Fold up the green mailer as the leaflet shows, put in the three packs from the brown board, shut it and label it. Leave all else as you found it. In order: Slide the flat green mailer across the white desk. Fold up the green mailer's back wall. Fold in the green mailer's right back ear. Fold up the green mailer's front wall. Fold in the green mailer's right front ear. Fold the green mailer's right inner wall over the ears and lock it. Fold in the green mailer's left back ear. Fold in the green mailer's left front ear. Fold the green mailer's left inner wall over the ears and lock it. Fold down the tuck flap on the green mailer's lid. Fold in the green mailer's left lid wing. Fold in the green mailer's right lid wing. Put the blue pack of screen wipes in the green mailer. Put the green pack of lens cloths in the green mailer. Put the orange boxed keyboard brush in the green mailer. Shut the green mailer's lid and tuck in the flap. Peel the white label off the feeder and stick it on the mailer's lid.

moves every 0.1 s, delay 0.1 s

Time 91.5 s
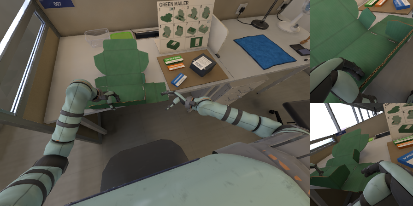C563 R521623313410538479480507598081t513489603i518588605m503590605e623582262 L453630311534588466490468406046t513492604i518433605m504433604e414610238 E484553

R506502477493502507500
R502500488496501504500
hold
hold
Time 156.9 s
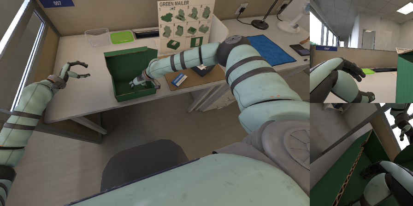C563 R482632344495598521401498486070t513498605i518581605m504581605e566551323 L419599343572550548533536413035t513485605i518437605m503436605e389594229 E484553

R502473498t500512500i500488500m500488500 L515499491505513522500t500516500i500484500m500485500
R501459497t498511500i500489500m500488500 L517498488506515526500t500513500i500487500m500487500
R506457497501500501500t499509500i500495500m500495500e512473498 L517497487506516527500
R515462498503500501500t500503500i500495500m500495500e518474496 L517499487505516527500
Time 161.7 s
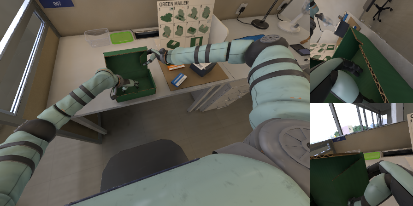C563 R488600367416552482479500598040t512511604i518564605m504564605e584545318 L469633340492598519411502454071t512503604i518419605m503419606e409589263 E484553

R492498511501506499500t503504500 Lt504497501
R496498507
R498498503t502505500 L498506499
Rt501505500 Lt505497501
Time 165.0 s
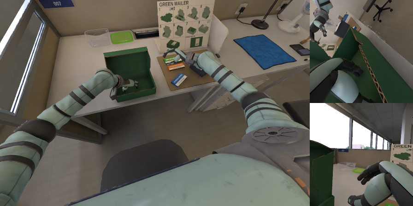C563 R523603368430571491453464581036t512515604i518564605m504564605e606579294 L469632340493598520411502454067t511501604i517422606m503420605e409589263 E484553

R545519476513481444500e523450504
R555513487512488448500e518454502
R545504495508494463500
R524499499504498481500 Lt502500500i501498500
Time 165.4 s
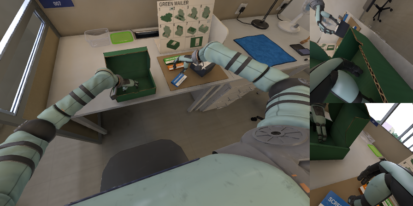C563 R543610362490599498425493566036t512515604i518564605m504564605e613563295 L469632340492598520411502454066t511501605i517422606m503420605e409589263 E484553

Lt502498500i501500500
Lt502496500m500501500
Lt502497500
Rt500499500i500501500m500501500 Lt502495500i501502500m500503500
R499501499t500493500i500507500m500507500 L498497499t502485501i500508501m500506500
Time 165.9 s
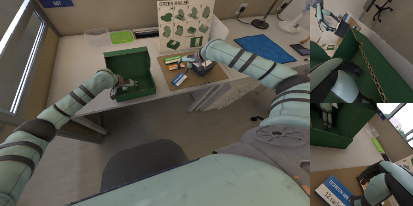C563 R547610362500600500424500565036t512515604i518564605m504564605e615559295 L469632340492598519411502454066t511500605i517422605m503421605e409589263 E484553

R500504499t500488500i500512500m500512500 L498483499t503471498i500517500m500510499
R500505499t500484500i500516500m500516500 L499466499t503462493i500525498m500514498
R499505498t500485500i500513500m500515500 L500457498t503467489i500524495m500515497
R499505498i500509500 L493458493502501500500t499510501i500499500m500501501
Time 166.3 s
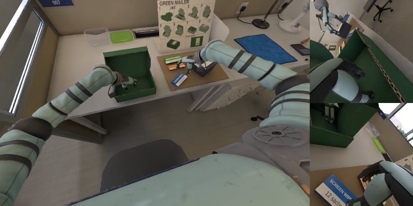C563 R547612361500600500424500565063t512502604i518578606m504577606e615560293 L469623339492598519411502454019t514469602i517442605m503433604e406583264 E484553

R500505498 L484462488504501501500t498518505i500493502m500503502
R500505498i500502500 L471471481507500502500t498522506i500488502m500499502
R499503499 L475485484505500502500
R499500499 Lt500505500
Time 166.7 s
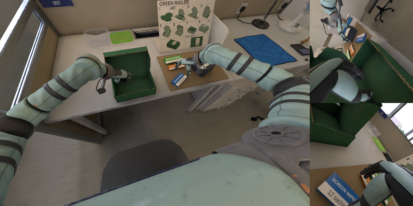C563 R547615361500600500424500565077t512494604i518584605m504584606e615561293 L462610334490596526411503455029t513480604i517439606m503437605e397579260 E484553

L498499499
hold
R500499499 L496498496501500500500
R500500498 L482494488505500502500
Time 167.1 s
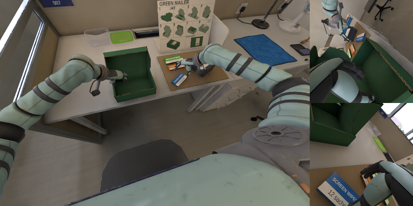C563 R547616361500600500424500565078t512494604i518585605m504584606e615562293 L460609333489596527411503455036t512485604i517436605m503437605e394578258 E484553

R500502498 L469491482507499501500
R499504499 L460489481507496496500
R499505499 L460489487504492490500
R499505499 L468491498500487482500
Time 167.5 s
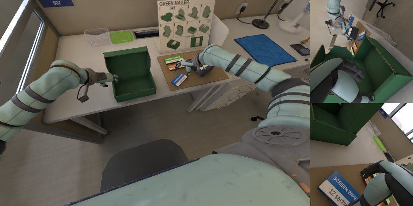C563 R547617361500600500424500565078t512494604i518585605m504584606e615563293 L448605327490593535412508453036t512485604i517436605m503437605e386577247 E484553

R500506499 L476494507497484476500
R500506499 L480496511495483473500
R500506499 L481497512494483473500
R500506499 L482497512495484473500e506516490
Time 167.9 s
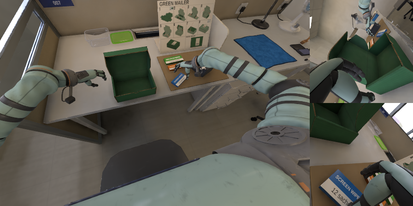C563 R547620361500600500424500565078t512494604i518585605m504584606e614564293 L437603329513594532432532434036t512485604i517436605m503437605e382579236 E484553

R500506499 L482497511495484473500
R500505499 L482497511495483473500
R500506499 L482497511495483473500
R500509499 L483498510495483474500
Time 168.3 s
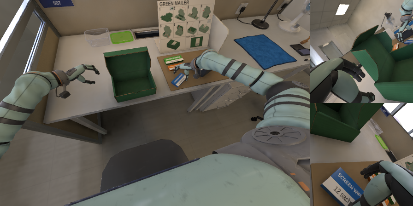C563 R547623362500600500424500565078t512494604i518585605m504584606e614566293 L430601334543584532467547418036t512485604i517436605m503437605e384585232 E484553

R500511499 L483498510495483473500
R500512499 L483498510495483473500
R500511499 L484498509495484475500
L487498508497486479500
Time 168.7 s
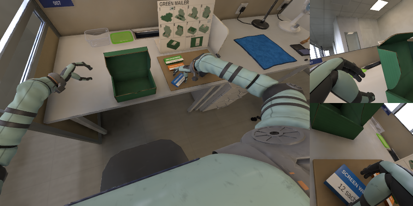C563 R547629362500600500424500565078t512494604i518585605m504584606e612570293 L422600340567562541514544411036t512485604i517436605m503437605e387591229 E484553

R500501498 L491498505498490485500
R500499498 L496498502499495492500
hold
hold
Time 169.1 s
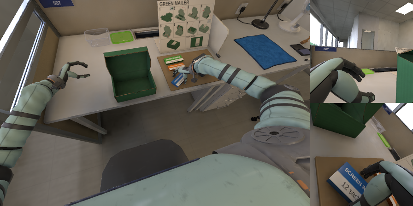C563 R547631361500600500424500565078t512494604i518585605m504584606e612570293 L419599342572550548532537413036t512485604i517436605m503437605e388593228 E484553

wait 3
R501498499 L500498498
hold
R500498499 L500498498
hold
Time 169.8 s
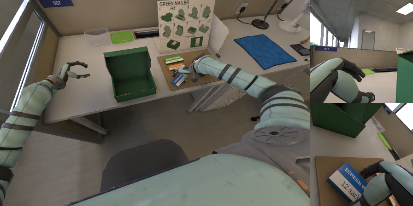C563 R547630361500600500424500565077t512494604i518584605m504584606e612570293 L419599342572550548532537413036t512485604i517436605m503437605e388593228 E484553

hold
Rt500505500i500496500m500497500
Rt500506500i500495500m500496500
Rm500496500
Rt500505500i500496500m500496500
Rt500505500i500496500m500496500
Rt500506500i500496500m500496500
Rt500505500i500496500m500495500
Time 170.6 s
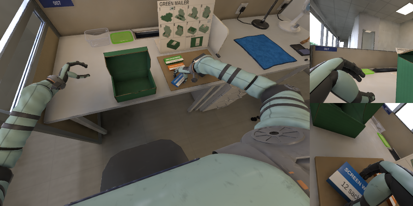C563 R547630361500600500424500565063t512502604i518577606m504579606e612570293 L419599342572550548532537413036t512485604i517436605m503437605e388593228 E484553

Rt500505500i500496500m500495500
Rt500505500i500496500m500495500
Rt500505500i500496500m500495500
Rt500499500i500501500m500498500
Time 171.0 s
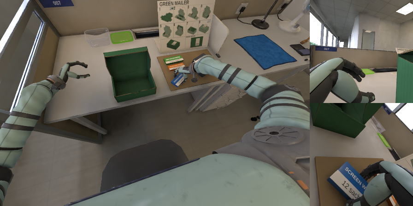C563 R547630361500600500424500565053t512508604i518573606m504573606e612570293 L419599342572550548532537413036t512485604i517436605m503437605e388593228 E484553

Rt501505500i500498500
Rt501512499i500494500m500497499
Rt501518498i500489499m500495499
hold
Rt501517498i500488499m500493499
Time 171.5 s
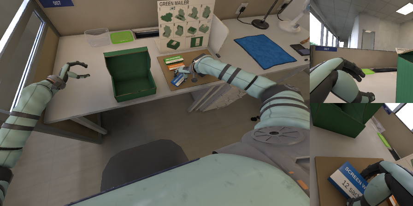C563 R547630361500600500424500565050t513509604i518572605m504572605e612570293 L419599342572550548532537413036t512485604i517436605m503437605e388593228 E484553

R500494499
R500482499m500493499
R498470497500502500500
R490463491500508500500
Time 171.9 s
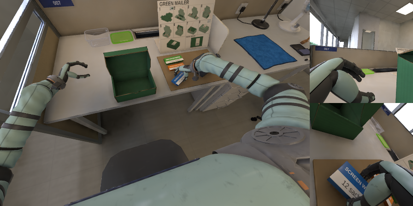C563 R547626361500600500424500565050t513509604i518571605m504572605e613568293 L419599342572550548532537413036t512485604i517436605m503437605e388593228 E484553

R481463483500516500500
R472471475499524500500
R463479471499528500500
R454484471500527500500
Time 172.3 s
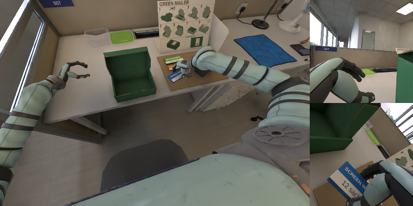C563 R536612351500600500450501586050t513509604i518571605m504572605e613563296 L419599342572550548532537413036t512485604i517436605m503437605e388593228 E484553

R448487473500522500500
R444492477500513501500
R441496479500505501500
R441497481500501500500
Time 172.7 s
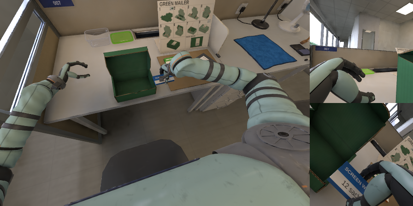C563 R512608341500600500470500595050t513509604i518571605m504572605e593572307 L419599342572550548532537413036t512485604i517436605m503437605e388593228 E484553

R442498484
R444500488
R447504495
R454508508
